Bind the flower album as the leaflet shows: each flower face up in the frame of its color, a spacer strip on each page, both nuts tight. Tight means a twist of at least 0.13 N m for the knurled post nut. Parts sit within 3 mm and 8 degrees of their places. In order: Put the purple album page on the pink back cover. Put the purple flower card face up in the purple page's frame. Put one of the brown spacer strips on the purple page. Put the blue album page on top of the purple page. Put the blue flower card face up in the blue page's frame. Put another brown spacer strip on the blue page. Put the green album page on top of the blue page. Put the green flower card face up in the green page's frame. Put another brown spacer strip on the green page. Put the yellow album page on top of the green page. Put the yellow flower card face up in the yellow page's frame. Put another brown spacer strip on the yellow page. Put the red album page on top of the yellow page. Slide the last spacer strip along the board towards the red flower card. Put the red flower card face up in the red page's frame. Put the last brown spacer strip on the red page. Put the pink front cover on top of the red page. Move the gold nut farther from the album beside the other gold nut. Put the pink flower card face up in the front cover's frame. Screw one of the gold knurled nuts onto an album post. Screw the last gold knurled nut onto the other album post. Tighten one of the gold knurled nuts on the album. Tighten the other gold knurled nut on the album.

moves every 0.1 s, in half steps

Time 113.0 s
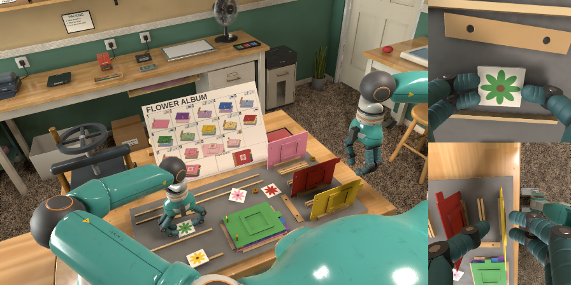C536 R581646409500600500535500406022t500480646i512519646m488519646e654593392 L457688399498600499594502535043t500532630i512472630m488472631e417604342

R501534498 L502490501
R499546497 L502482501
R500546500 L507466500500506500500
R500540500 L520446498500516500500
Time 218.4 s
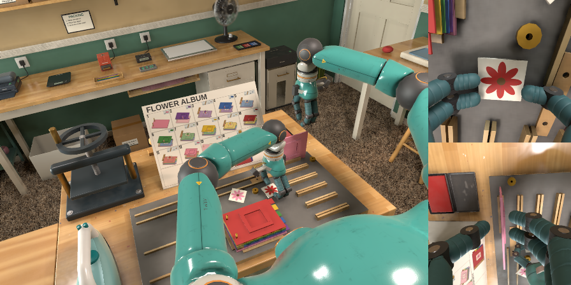C536 R559644469500600500535500406022t500480645i512519647m488519647e612598418 L529688432501600499457502590043t500532629i512472630m488472630e476619380

R500514500 L500498500
R500530500498502499500 L500494500
R503542499 L500486500
R501544498 L497476498
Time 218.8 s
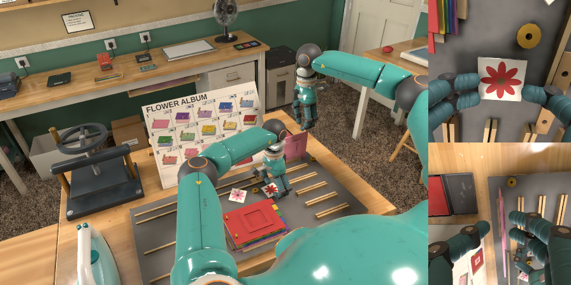C536 R559650469500600499534499406022t500480645i512519647m488519647e613600419 L529687432501600499457502590043t500532629i512472631m488472630e476618380

R501542498501500498500 L493460489502502501500
R500532500 L490446475
R500522500 L480450452500504500500
R500514500 L468464431497506501500
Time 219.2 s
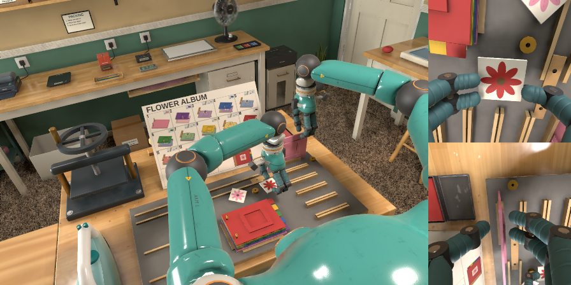C536 R559656469501600500534499406022t500480645i512519647m488519647e614604419 L527678428500600500458500591043t500532629i512472631m488472630e469612379

L460482417497506501500
L458494408498506499500
L457504406498508499500
L458508411498508499500
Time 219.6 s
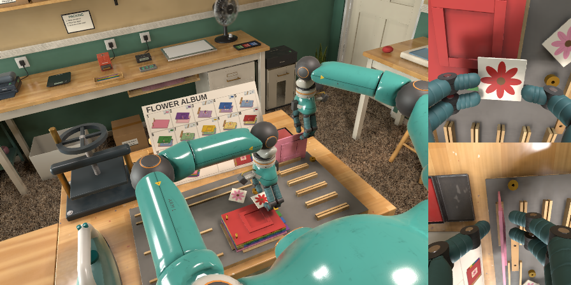C536 R559658469501600500534500406022t500480645i512519647m488519647e614604419 L517675408500600499464501593043t500532629i512472631m488472630e451610373

L469512432
L480514457497502501500t500496499i500503499m500505499
L491510480
L497504493
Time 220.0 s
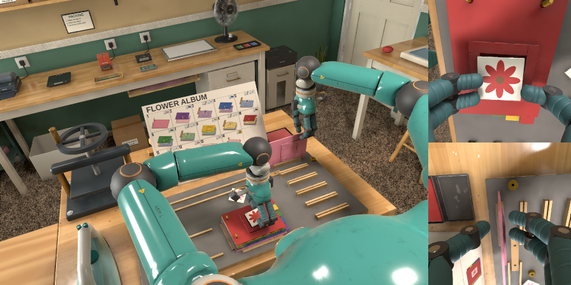C536 R559658469501600500534500406022t500480645i512519647m488519647e614604419 L512677397500600499466501594041t500531629i512475630m488471631e444610369

hold
L500500500
Rt500504500i500496500m500496500
Rt500505500i500495500m500495500 L501502503500502500500
Ri500495500m500495500 L498504503500504500500
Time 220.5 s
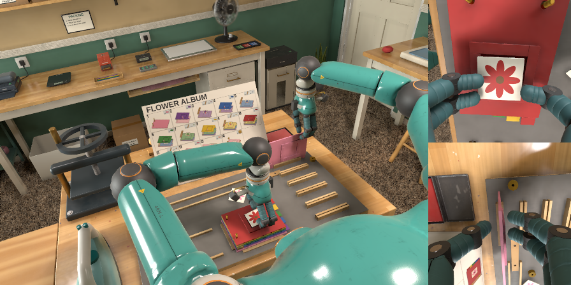C536 R559658469501600500534500406016t500483645i512516647m488516647e614604419 L512677397500600498466502594040t500531629i512476630m488471631e444610369

Rt500505500i500495500m500495500 L498506503500504500500
Rt500505500i500495500m500495500 L499508502
Rt500505500i500495500m500495500 L500506500500502500500
Rt500505500i500495500m500495500 L500504500
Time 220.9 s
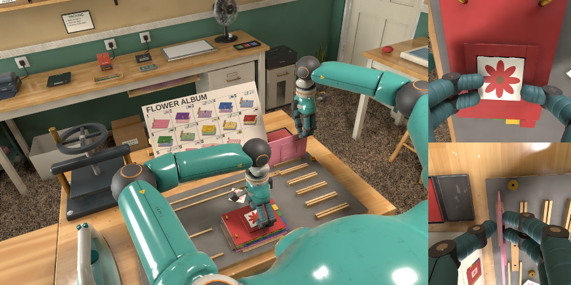C536 R559658469501600500534500406005t500488645i512511647m488511647e614604419 L512678398500600498468502595040t500531629i512476630m488471631e444611369

Rt500505500i500494500m500495500
Rt500501500i500497500m500497500 L500502500
Rt500508496i500493497m500493497
Rt500517490i500487493m500487493
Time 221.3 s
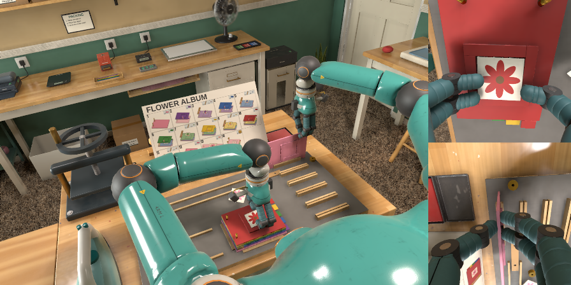C536 R559658469501600500534499406000t500491645i512507647m488508647e614604419 L512679398500600498469502595040t500531629i512476630m488471631e444611369

Rt500523486i500482490m500482490 Lt500498500m500505498
Ri500483491m500483491 Lt500499500m500502499
Rt500522487i500483491m500482491 Lt500501500i500499500m500499500
Lt500502499i500498500m500497500
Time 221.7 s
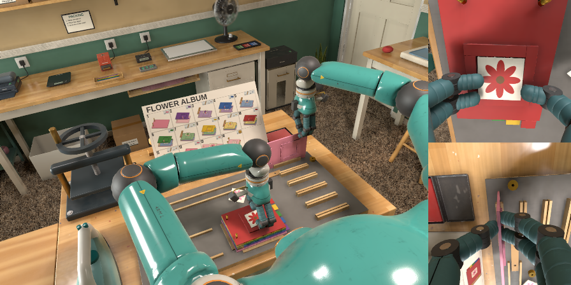C536 R559658469501600500534499406000t500492644i512507646m488507646e614604419 L512679398500600498469502595041t500531629i512476630m488471631e444611369

R500500500t500522488 Lt500504501i500496500m500496501
Lt500504502i500492502m500496502
Lt500502502i500493503
hold
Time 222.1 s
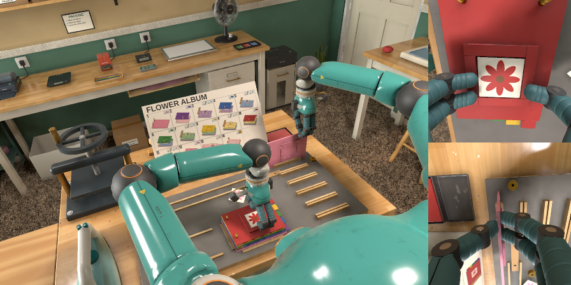C536 R559658469501600500534499406000t500492645i512507646m488507646e614604419 L512679398500600498469502595050t500535631i512468632m488467633e444611369

hold
R500494500 Li500499500
R500486500
R506474501 L500498500
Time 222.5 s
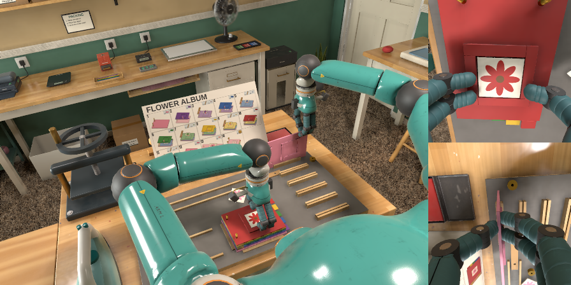C536 R559656469501600500534499406000t500492645i512507646m488507646e614603419 L512679398500600498469502595051t500535631i512467632m488467633e444611369

R517466503 L500496500
R535460508 L501490506
R552462511 L506486518
R562464514 L514484546
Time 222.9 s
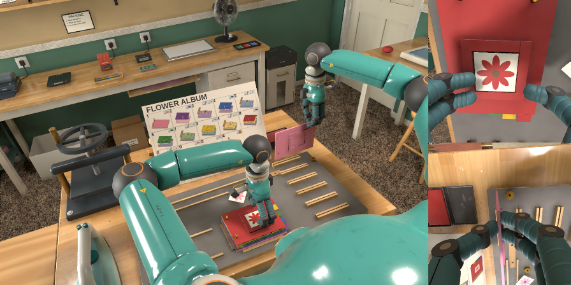C536 R568648471501600500534500406000t500492645i512507646m488507646e617600417 L513676400500600498469502595051t500535631i512467632m488467633e445610370

R564466514 L521488576
R551472513 L527494597500498500500
R532482508 L529500605
R516492505 L530500608
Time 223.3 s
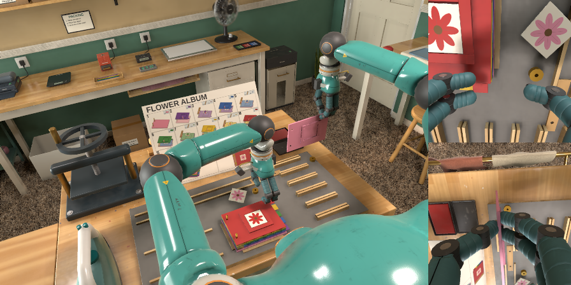C536 R577643473501600500534499406000t500492645i512507646m488507646e622598415 L518675418500600497468503595051t500535631i512467632m488467633e457611376

L528502607
L525506593
L522508579
L518510570503498499500
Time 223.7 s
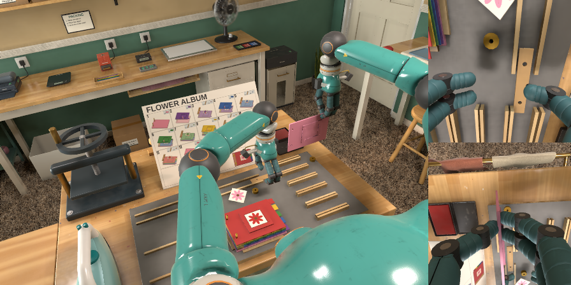C536 R578643473501600500534499406000t500492645i512507646m488507646e622598415 L524676440501600497468503595051t500535631i512467632m488467633e478613380

L515510556
L512508545
L508506529
L504504512
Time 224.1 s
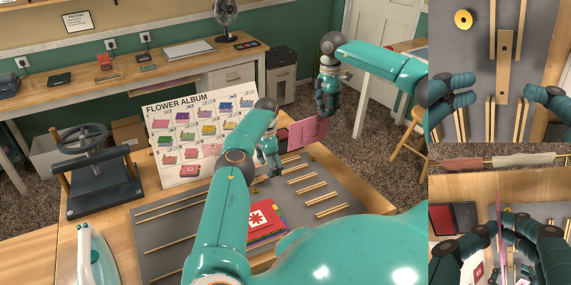C536 R578643473501600500534499406000t500492645i512507646m488507646e622598415 L526678448501600498467502594051t500535631i512467632m488467633e497616380

hold
hold
hold
L500502500t500491498i500508498m500508498
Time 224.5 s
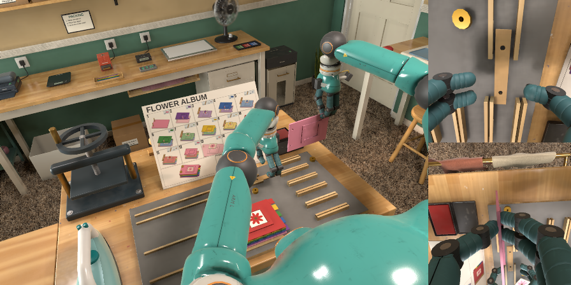C536 R577643473501600500534499406000t500492645i512507646m488507646e622598415 L526678448501600498467502594051t500535631i512467632m488467633e499616380

L500504500t500498500i500501500m500501500
L499506502t500498500i500501500m500501500
L499508502t500497499i500504499m500504499
L502512501t500492499i500509499m500509499
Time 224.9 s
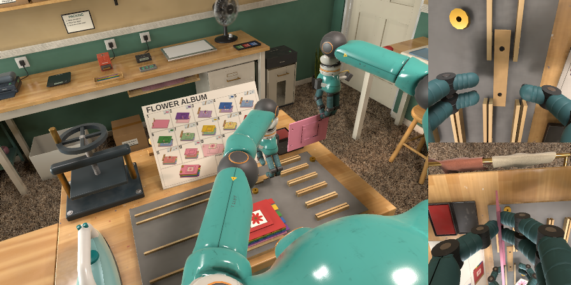C536 R577643473501600500534499406000t500492645i512507646m488507646e622598415 L526679449501600498467502594043t500530631i512470632m488470632e499617380

L502518501t500498498i500502498m500502498
L502528501501498503500t500498499i500503499m500503499
L502534501t500498500i500503500m500503500
L503530499m500504500
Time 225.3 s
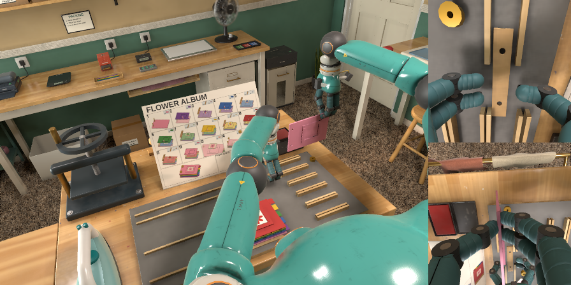C536 R578643473501600500534499406000t500492645i512507646m488507646e622598415 L526685449500600499466501594032t500525629i512477631m488477631e504620379

L500522500t500499500i500500501m500501500
L499514502t500499499i500502499m500502499
L500508500t500498500i500501500m500501500
Lt500499499i500502499m500502499
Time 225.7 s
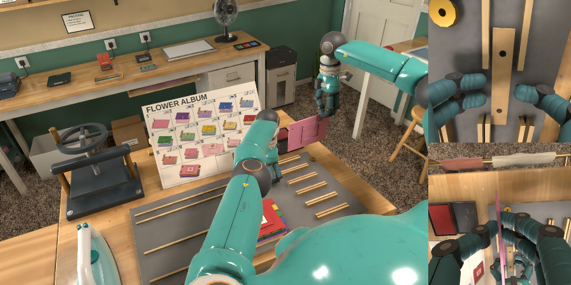C536 R577643473501600500534499406000t500492645i512507646m488507646e622598415 L526688449500600499466501594028t500524629i512478630m488478630e506622378

Lt500498499i500503499m500503499
Lt500499500i500500501m500500501
Li500499501m500499501
Lt500500501
Li500499500m500499500
Lt500492500i500505500m500505500
L500502500t500490500i500509500e511502497
Lt500496500i500505500m500505500
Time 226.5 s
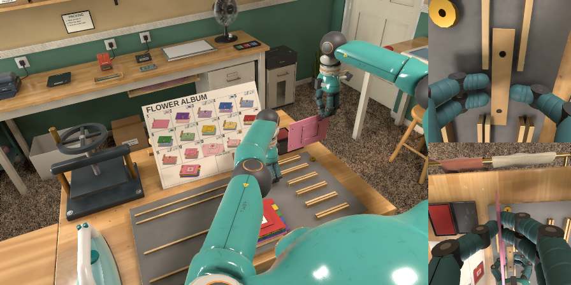C536 R577643473501600500534499406000t500492645i512507646m488507646e622598415 L526688449500600499466501594017t500517629i512483631m488482631e507622378

Lt500501500i500505500m500505500
Lt500503500i500500499m500505500
Li500501500m500500499
Lt500499499i500502499m500500499
Lt500497499i500503499m500500499
Lt500497499m500503499
Li500503499
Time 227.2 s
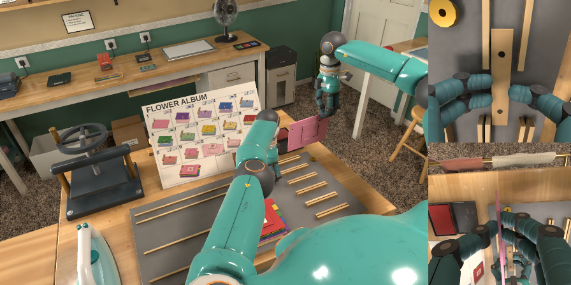C536 R577643473501600500534499406000t500492645i512507646m488507646e622598415 L526688449500600499466501594016t500518629i512485630m488485630e508622377

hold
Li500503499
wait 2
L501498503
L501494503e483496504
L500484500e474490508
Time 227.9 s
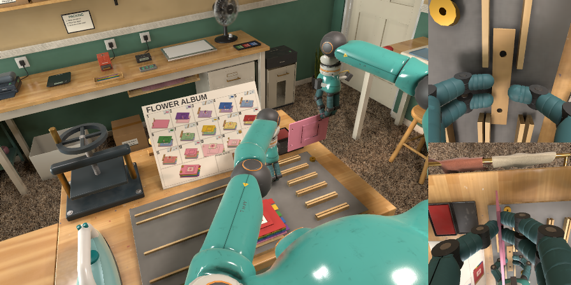C536 R577643473501600500534499406000t500492645i512507646m488507646e622598415 L526687449500600499466501594014t500517629i512486630m488486630e506622378

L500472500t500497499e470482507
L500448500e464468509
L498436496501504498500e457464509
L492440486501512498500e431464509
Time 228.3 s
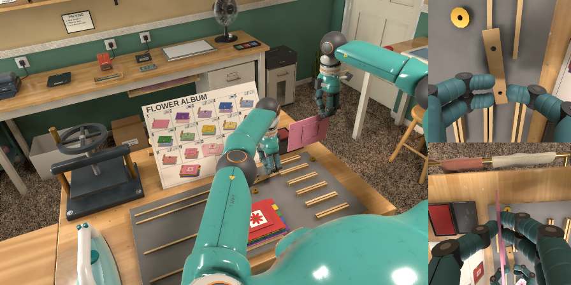C536 R578642473501600500534500406000t500492645i512507646m488507646e622598415 L526676449500600500468500595011t500515628i512487630m488487629e498616380

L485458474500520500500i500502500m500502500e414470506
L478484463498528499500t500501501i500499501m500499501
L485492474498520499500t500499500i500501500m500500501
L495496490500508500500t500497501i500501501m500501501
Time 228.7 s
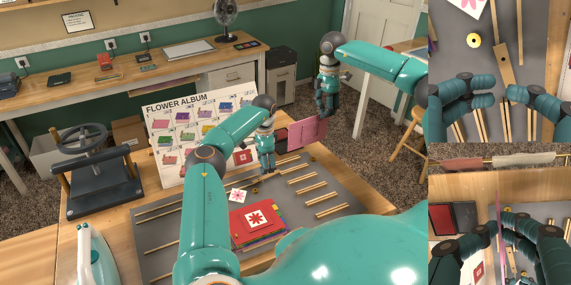C536 R577642473501600500534499406000t500492645i512507646m488507646e622598415 L522672443500600499483501598010t500515629i512488630m488488630e482612381

Lt500498500i500501500m500501500
Lt500500501
R500500500 Lt500499500i500501500m500501500
Lt500502500i500497500m500498500
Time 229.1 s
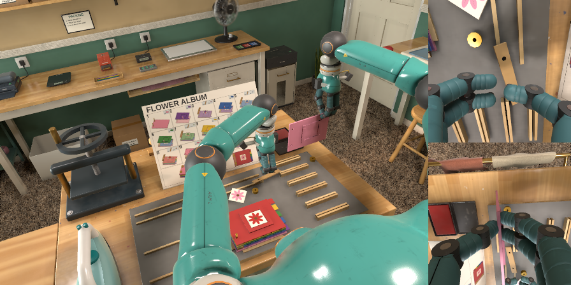C536 R578643473501600500534499406000t500492645i512507646m488507646e622598415 L523672443500600500483500599007t500513629i512489630m488489630e482612381

L499504502500496500500t500510500i500490500m500490500
L500510504500490500500t500510501
L499522506500480500500
L496532510500472500500t500502500
